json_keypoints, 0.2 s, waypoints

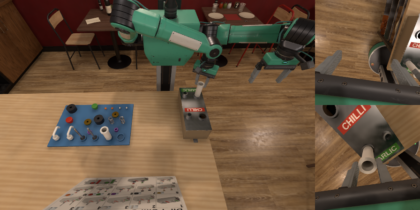R 406 163 204, 0 0 -100, -48 -88 0, 38. L 502 401 317, 0 0 -100, 0 -100 0, 110. Base. Camera 987 -64 758, -62 -1 -79, -1 100 -1
{"right": {"points": [406.1, 163.5, 324.4, 420.6, 188.8, 204.4, 392.4, 137.7, 204.4]}, "left": {"points": [501.8, 401.3, 437.0, 501.7, 336.3, 317.0, 501.5, 466.3, 317.0]}, "base": [0.0, 0.0, 0.000]}

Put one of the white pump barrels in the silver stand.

{"right": {"points": [406.1, 163.2, 320.2, 418.3, 184.2, 200.2, 394.9, 141.7, 200.2]}, "left": {"points": [502.0, 401.3, 436.8, 501.9, 336.3, 316.8, 501.7, 466.3, 316.8]}}
